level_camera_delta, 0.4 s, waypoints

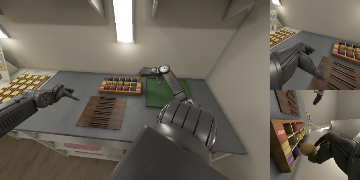R 40 483 644, -42 67 61, -90 -38 -21, 20, tips 13 17 104, 13 60 105, 6 37 53, -8 36 47, -18 35 42. L -348 439 395, 49 80 36, 66 -7 -75, 81, tips 13 10 103, 18 -89 104, 3 -90 105, -11 -90 102, -24 -88 86. Base. Head -54 45. Camera 1471, 0 71 70, 100 0 0

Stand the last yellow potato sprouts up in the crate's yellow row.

R456513482546456477485t502519495i503481495m500500501r500499501l500499501 L500500500 B500500500
